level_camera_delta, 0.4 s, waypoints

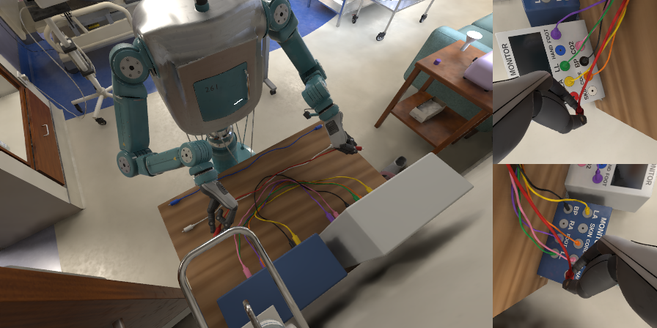R -98 635 161, -25 57 -78, 95 0 -30, 3, tips 15 34 124, 16 59 126, 7 45 63. L 341 642 434, 81 58 -9, 12 0 99, 2, tips 15 -35 124, 16 -60 126, 6 -45 63. Base. Camera 1582, -3 86 51, 100 3 0

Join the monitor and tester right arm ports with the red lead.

R560489496500464500497t502515495i503484495m500500500 L516489470500533500498t501491497i501509497m500500500 B500500500
